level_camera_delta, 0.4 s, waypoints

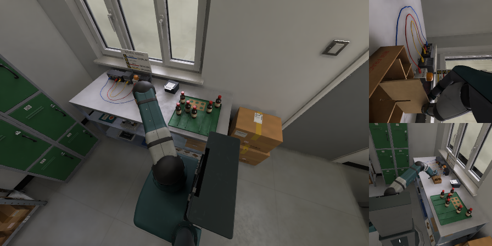R -336 739 870, 21 70 68, -84 -22 50, 0, tips 13 43 124, 17 56 124, 7 46 62. Base. Head -72 54. Camera 1606, 0 81 58, 100 0 0

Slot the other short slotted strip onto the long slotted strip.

R501507501493503503500t502506498i501494498m500500500 B500500500
